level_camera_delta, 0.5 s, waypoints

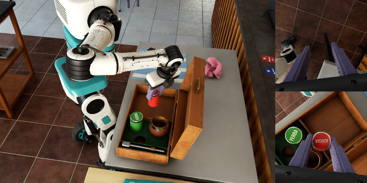R 72 789 803, -18 95 27, 83 -1 56, 40. L -25 794 1608, 0 100 0, 95 0 31, 50. Base. Camera 973, 0 69 72, 100 0 0

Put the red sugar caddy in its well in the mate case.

R449528388499516500490 L500500500500500500500 B500500500
